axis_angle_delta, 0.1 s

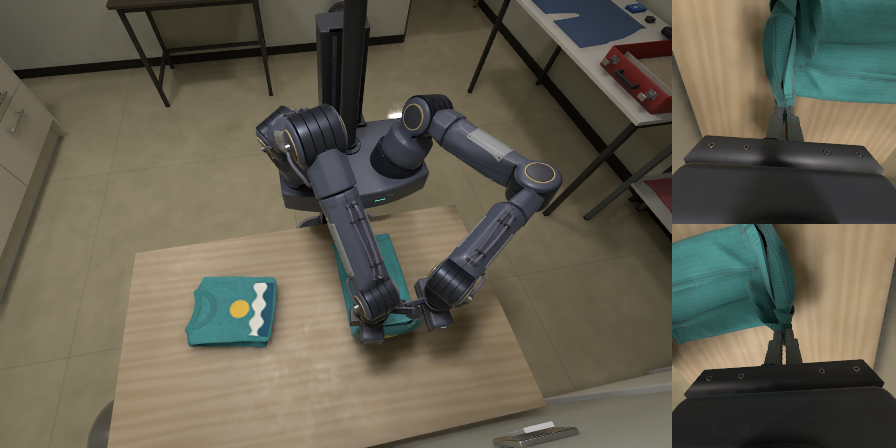R 550 -73 145, 0 0 -100, 99 -14 0, 5. L 548 75 145, 0 0 -100, -100 1 0, 4. Base. Camera 740 -195 969, -51 11 -85, 19 98 1

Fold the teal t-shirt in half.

right position: -1.9 0.0 1.6; rotation: -0.01 0.02 1.00 2.5; gripper: 0.6
left position: -1.9 0.0 1.6; rotation: 0.22 0.97 0.02 0.2; gripper: 0.6
base: 0.0 0.0 0.0
